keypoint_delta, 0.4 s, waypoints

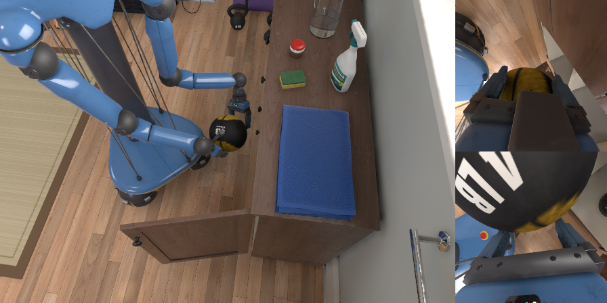R -88 1366 756, 24 87 42, 80 7 -60, 94. L 27 1359 896, 2 86 -51, 75 -35 -57, 94. Camera 1836, -2 88 47, 100 3 0

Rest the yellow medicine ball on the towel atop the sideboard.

R506488504504495505506494507 L493495493499492493495494485
